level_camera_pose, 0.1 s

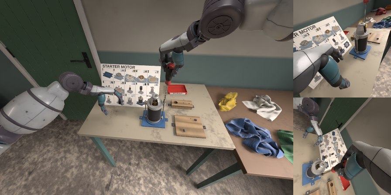R 103 241 430, 11 98 18, -66 -7 75, 11, tips 22 37 152, 24 82 155, 9 55 79. L -197 485 433, 23 95 -20, -66 0 -76, 84, tips 22 -6 153, 33 -110 155, 9 -110 154. Base. Camera 611, 0 69 73, 100 0 0
R526560358511598518434493575011t500500500i500500500m500500500 L451621358523595480434500424084t500500500i500500500m500500500 B500500500

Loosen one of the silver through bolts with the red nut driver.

R526560358504598520415493553000t505540483i508459482m500500501 L451621358523595480434500425085
